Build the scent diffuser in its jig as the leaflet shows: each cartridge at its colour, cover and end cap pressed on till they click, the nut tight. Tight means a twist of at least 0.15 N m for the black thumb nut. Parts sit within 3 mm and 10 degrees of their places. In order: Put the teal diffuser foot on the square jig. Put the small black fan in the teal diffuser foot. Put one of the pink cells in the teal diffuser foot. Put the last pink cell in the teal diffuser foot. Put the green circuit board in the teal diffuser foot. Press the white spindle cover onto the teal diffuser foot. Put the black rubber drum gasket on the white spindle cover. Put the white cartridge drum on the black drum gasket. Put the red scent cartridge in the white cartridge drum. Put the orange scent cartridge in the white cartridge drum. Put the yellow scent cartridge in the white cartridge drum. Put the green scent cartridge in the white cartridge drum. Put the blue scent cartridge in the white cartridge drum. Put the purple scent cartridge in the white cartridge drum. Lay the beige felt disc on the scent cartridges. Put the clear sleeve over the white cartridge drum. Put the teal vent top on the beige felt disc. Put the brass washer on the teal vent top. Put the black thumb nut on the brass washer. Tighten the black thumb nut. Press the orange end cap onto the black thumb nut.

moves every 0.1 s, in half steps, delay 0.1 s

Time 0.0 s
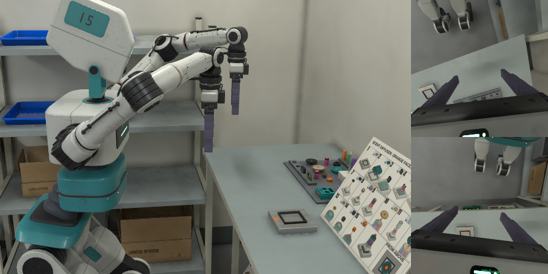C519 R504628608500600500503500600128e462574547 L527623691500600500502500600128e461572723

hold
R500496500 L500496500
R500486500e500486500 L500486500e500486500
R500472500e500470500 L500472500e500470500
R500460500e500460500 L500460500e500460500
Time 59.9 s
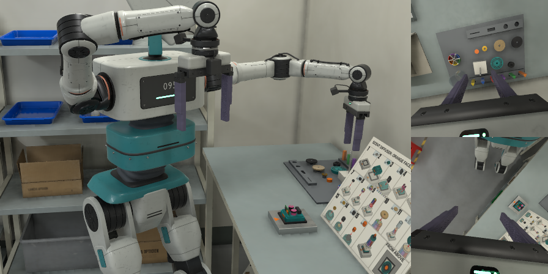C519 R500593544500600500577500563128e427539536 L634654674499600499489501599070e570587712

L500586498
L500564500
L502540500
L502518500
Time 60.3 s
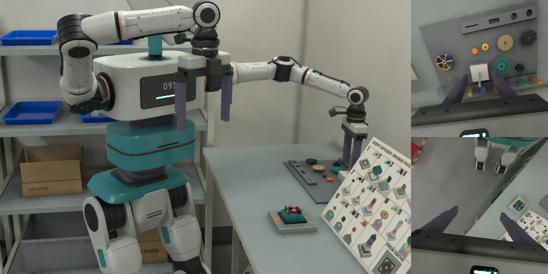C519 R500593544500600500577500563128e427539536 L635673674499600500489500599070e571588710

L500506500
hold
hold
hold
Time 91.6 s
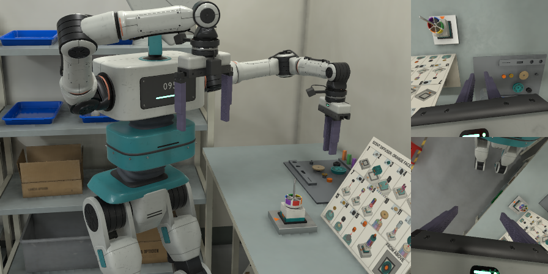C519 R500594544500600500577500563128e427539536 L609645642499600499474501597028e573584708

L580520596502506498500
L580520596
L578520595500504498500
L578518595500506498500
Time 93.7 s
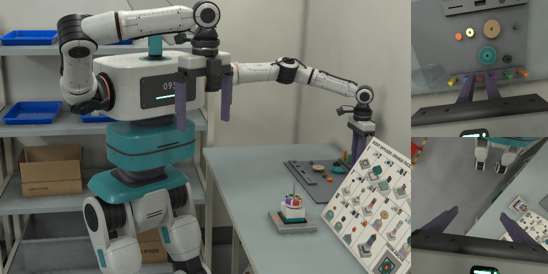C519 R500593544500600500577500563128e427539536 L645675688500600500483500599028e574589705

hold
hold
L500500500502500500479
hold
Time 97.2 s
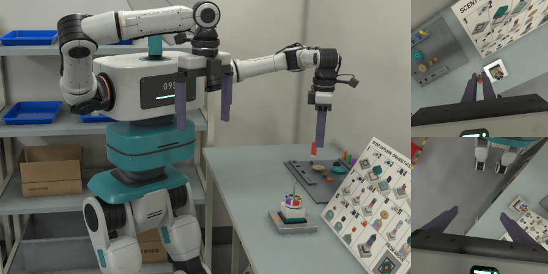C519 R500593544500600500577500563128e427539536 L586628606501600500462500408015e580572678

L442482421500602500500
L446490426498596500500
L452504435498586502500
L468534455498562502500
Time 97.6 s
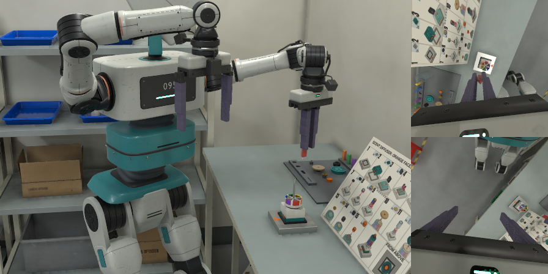C519 R500594544500600500577500563128e427539536 L574625589500600500409500459015e580569662

L481560473498536500500e501518478
L492556487498516500500e501514490
L496538497500506500500
L500520502
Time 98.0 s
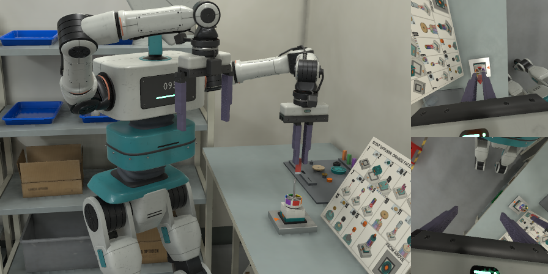C519 R500594544500600500577500563128e427539536 L570635583500600499401500483015e580573658

hold
L500500500
hold
hold
L500514500498500500500
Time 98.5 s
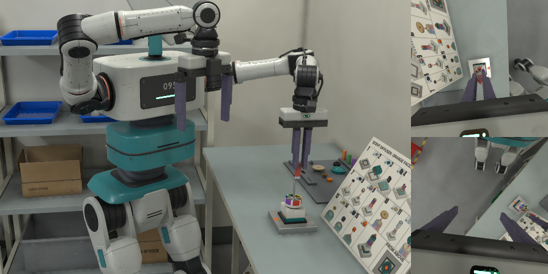C519 R500593544500600500577500563128e427539536 L570637583500600499401500483015e580573658

L502530500
L502546500498500500500
L502556500
L500560500
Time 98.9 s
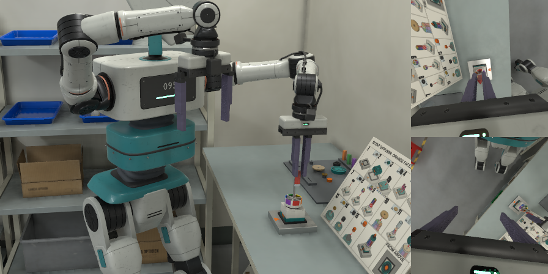C519 R500593544500600500577500563128e427539536 L570645584500600498401500483015e581576659

L500554500
L500544500498500498500
L500534500e500506498
L500528500
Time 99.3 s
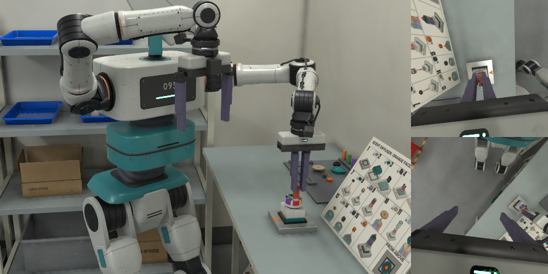C519 R500593544500600500577500563128e427539536 L570656584501600498401501483015e581581659

L500522500
L500514500
hold
hold
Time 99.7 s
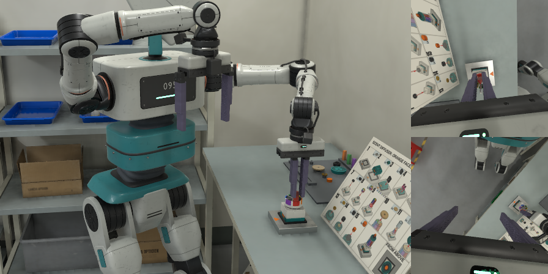C519 R500593544500600500577500563128e427539536 L570660584501600497401501483015e581583659

L500500500500500500510
L500500500500500500506
hold
hold
hold
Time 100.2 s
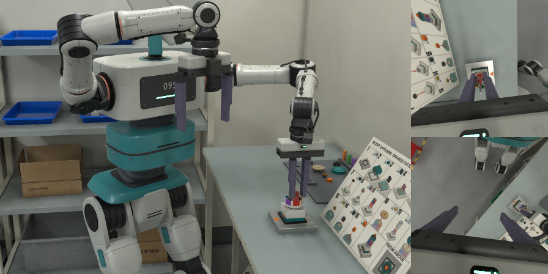C519 R500593544500600500577500563128e427539536 L570660584501600498401501483021e581583659

hold
L500482500
L500460500
L502426500500498500500
L503404506500494502507
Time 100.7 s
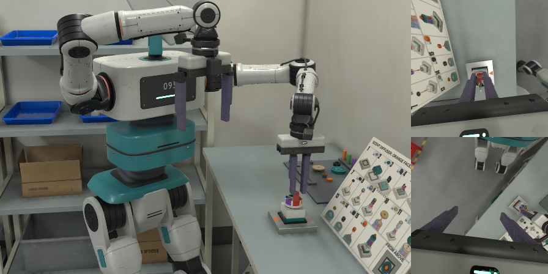C519 R500593544500600500577500563128e427539536 L570654584501600497401501483021e581579660

L515410526500474500500e498462528
L527434550502452500500e500468546
L540470578502426500500
L549500596502406500500
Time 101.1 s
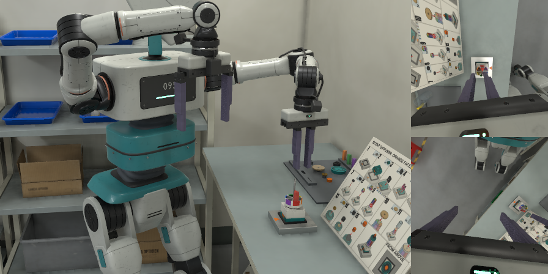C519 R500593544500600500577500563128e427539536 L573637589501600497407500464028e581574666

L554514604502398502500
L554516606502396502500
L554516606502396500500
L554516606502396500500
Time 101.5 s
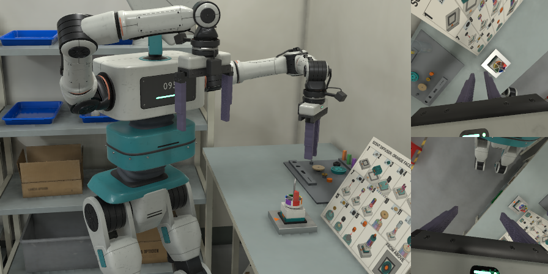C519 R500593544500600500577500563128e427539536 L586639615502600499466500406028e579580693

L556514607502396500500
L556514605502396500500
L554516606502396500500
L554516606500396500500
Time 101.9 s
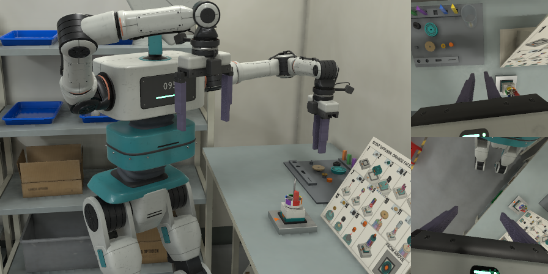C519 R500593544500600500577500563128e427539536 L598642639501600500545500411028e571586711

L554514604500396500500
L554514604502396500500
Re502500500 L554516604502396500500e470522538
L554516606502396500500
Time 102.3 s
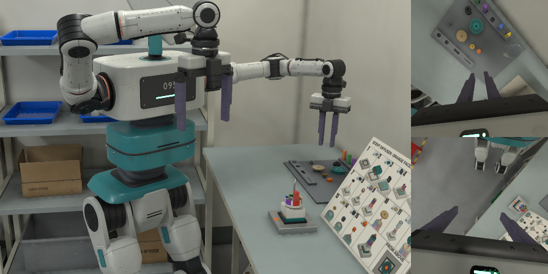C519 R500593544500600500577500563128e427539536 L610646662500600501596500470028e563590722

L556514605500396500500
L554516604502396498500
L554514604502396498500
L556514605500396498500
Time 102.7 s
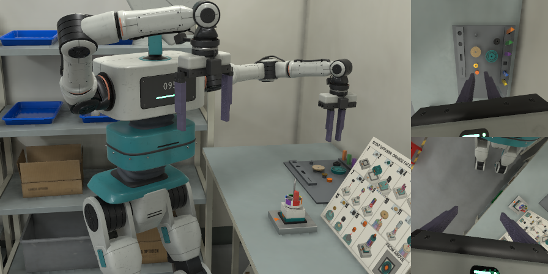C519 R500593544500600500577500563128e427539536 L620649683499600500592501540028e559592725

L556516605500396498500e502502498
L556518605502398498500e510502489
L555524598502402498500
L549534587502410498500
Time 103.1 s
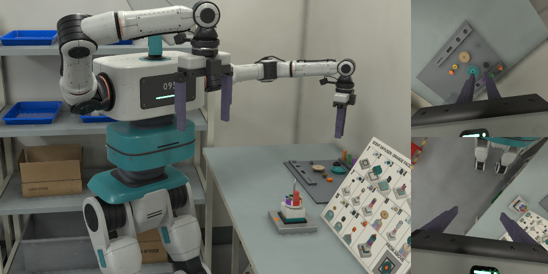C519 R500593544500600500577500563128e427539536 L633653709499600499526501597028e561592724

L536554561502438498500
L522570533502466498500
L512560514503486496500
L505538505
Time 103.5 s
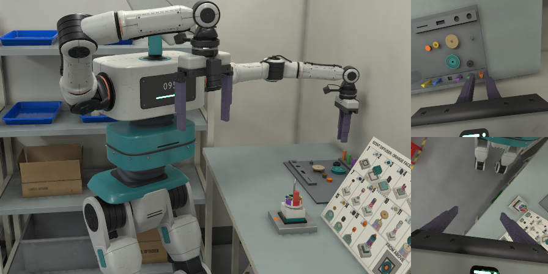C519 R500593544500600500577500563128e427539536 L639666722499600500484500599028e565590719

L502518498
hold
L500500498500500500500
L500500500
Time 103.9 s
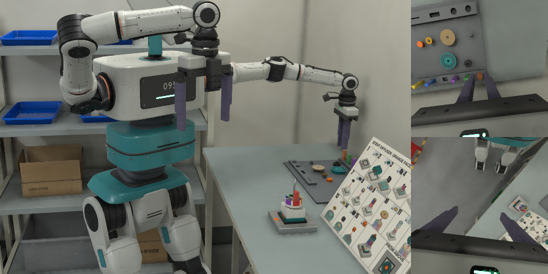C519 R500593544500600500577500563128e427539536 L640669722500600500485500599028e565590719

hold
hold
L500514500
L500526500500498500500
L500528498
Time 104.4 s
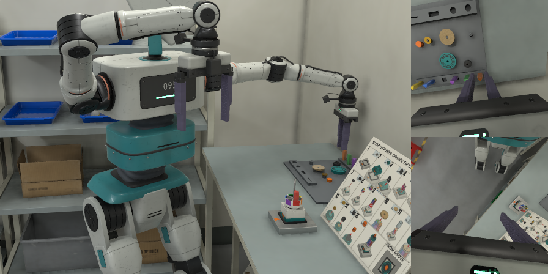C519 R500593544500600500577500563128e427539536 L640672722500600500484500599028e566590718

L500524498
L500514500
hold
hold
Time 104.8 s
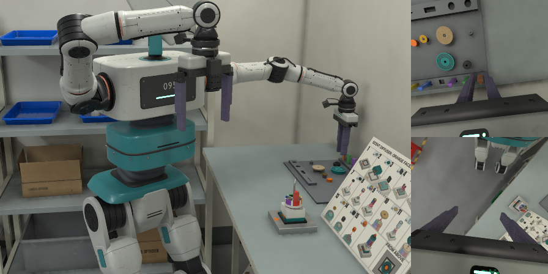C519 R500593544500600500577500563128e427539536 L640675722500600500483500599028e567590717

L500500500500500500479
hold
hold
hold
hold
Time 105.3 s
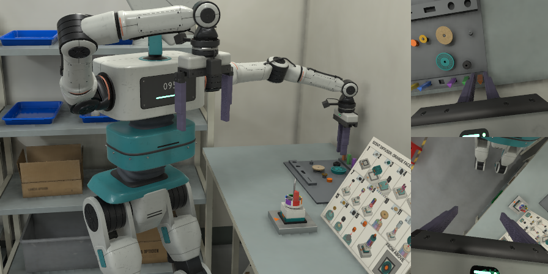C519 R500593544500600500577500563128e427539536 L640675722500600500483500599015e567590717

hold
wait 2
L500484500
L500462498
L498428498
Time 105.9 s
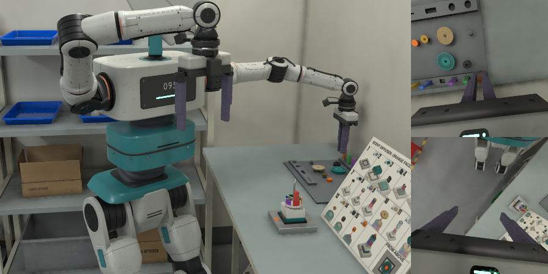C519 R500593544500600500577500563128e427539536 L640671721500600500483500599015e566590719

L497404495500504500500
L487400476500518502500
L474410452500538502500
L460434422502562502500e482512516
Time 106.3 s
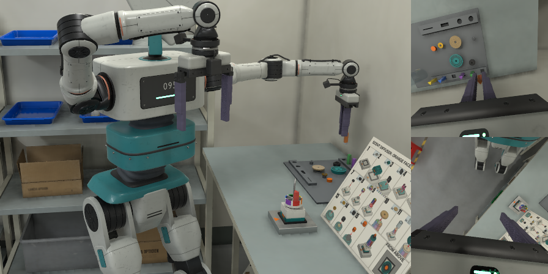C519 R500593544500600500577500563128e427539536 L637650716501600500498500600015e562590723

L449460398502582502500e486516512
L445474387500590502500
L441478385499592504500
L439478385499592504500
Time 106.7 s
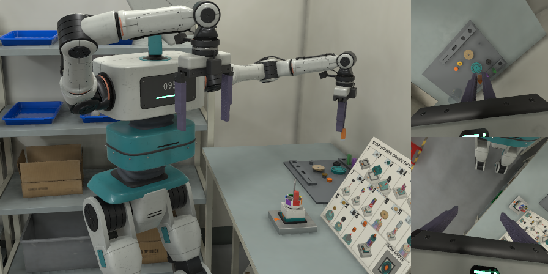C519 R500593544500600500577500563128e427539536 L626643693501600501559499581015e560592725

L441478383497592504500
L441480383497592504500
L441478383500592502500
L441478383500592502500
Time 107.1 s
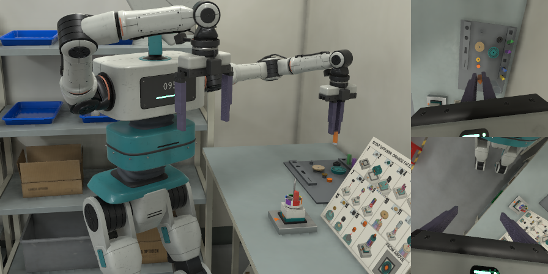C519 R500593544500600500577500563128e427539536 L614638667501600501597499524015e564589720

L441480383500592502500
L443478385500592502500
L443478385500592502500
L443478385498590502500e534464428
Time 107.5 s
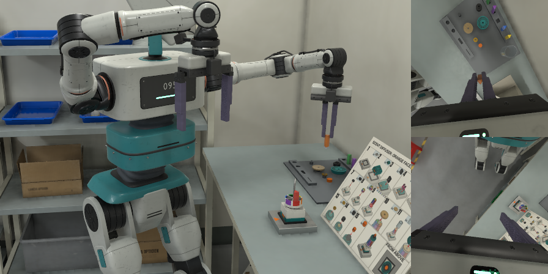C519 R500593544500600500577500563128e427539536 L603633645501600502593500464015e570585712

L443478387498590502500e531460421
L445476387498590500500e526460417
L445478387498590500500
L445478387500590502500
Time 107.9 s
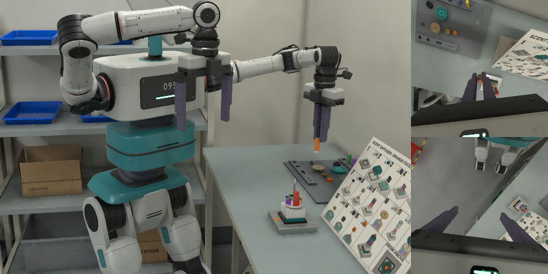C519 R500594544500600500577500563128e427539536 L590628616502600501540500408015e579575689

L445480387500588502500
L448490394498582500500
L454506407496574499500
L469534435498552500500e499504447
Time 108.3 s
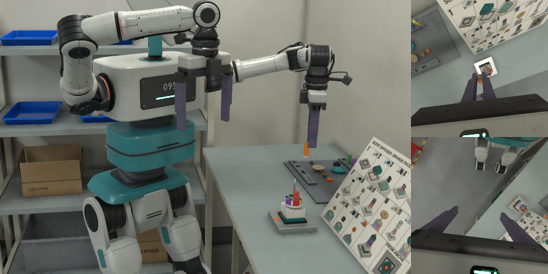C519 R500593544500600500577500563128e427539536 L579625595501600501484501401015e580571671

L483558463498530500500e502514474
L494556485e503516492
L500538498
L502518502500500500500
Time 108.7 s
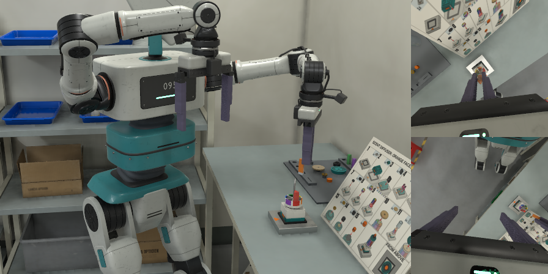C519 R500593544500600500577500563128e427539536 L576636588501600499465500406015e581574663

hold
L500500500500500500500
hold
hold
L500514500
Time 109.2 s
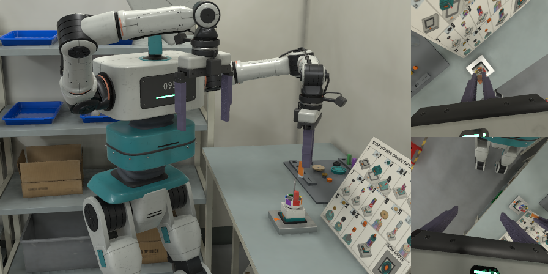C519 R500593544500600500577500563128e427539536 L576637588501600500464500407015e581574663

L500530500
L500546500
L500556500
L500560500
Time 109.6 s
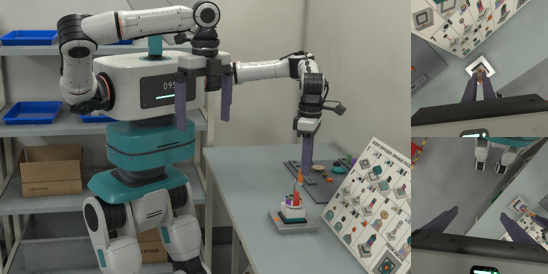C519 R500593544500600500577500563128e427539536 L576647588501600500464500407015e581578663

L500556500
L500544500
L500534500
L500528500e500506498
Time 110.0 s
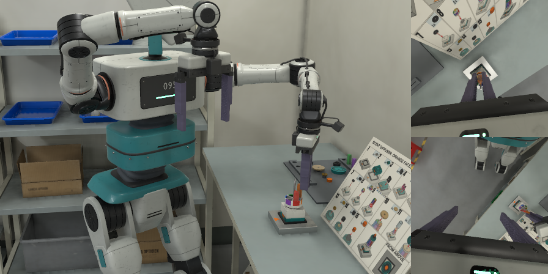C519 R500593544500600500577500563128e427539536 L576656588501600500464500407015e582582663

L500522500e500500500
L500512500
hold
hold
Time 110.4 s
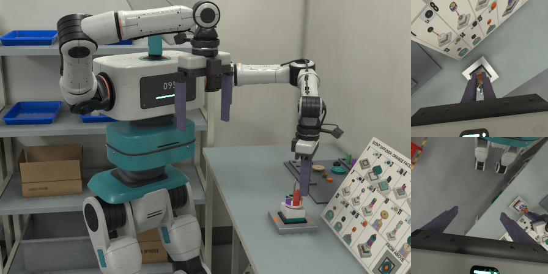C519 R500593544500600500577500563128e427539536 L576660588501600500464500407015e582583663

L500500500500502498510
L500500500500502498506
L500500500500500500500
hold
hold
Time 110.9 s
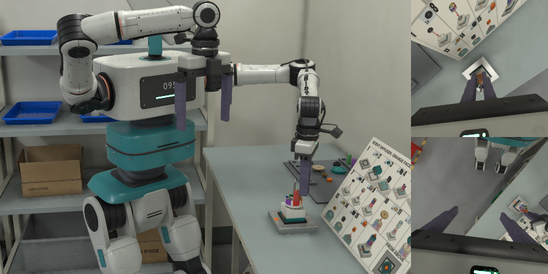C519 R500593544500600500577500563128e427539536 L576660588502600500464500407023e582583663

hold
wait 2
L500484500
L500462500
L500430500
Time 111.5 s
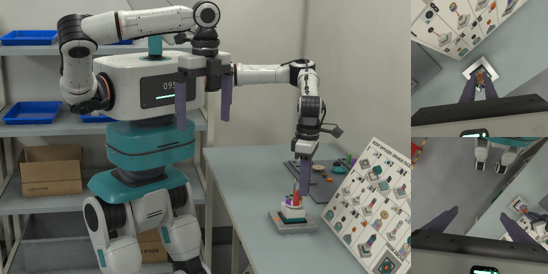C519 R500593544500600500577500563128e427539536 L576657588502600500464500407021e582581663

L504408503500496500500
L516410514500478500500
L530432532502456500507
L547468551502432502500e500486544
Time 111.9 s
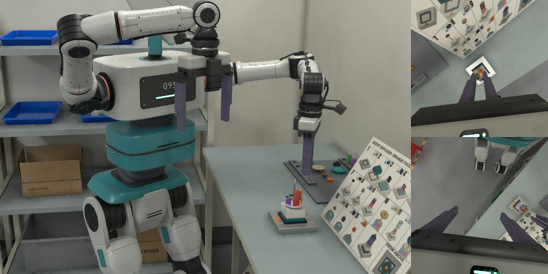C519 R500593544500600500577500563128e427539536 L578639590502600499475500403021e581576667

L560498563500414500500e500498559
L567514570500404500500e499510563
L569518572500400500500e498514560
L571518572500400500500e497516554
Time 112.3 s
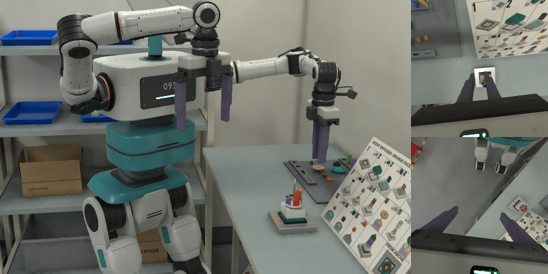C519 R500594544500600500577500563128e427539536 L590638603501600500532500405028e581576677

L569520572502400500500e493514553
L569520572500398500500e491512547
L571518572500398500500
L571516572500400500500
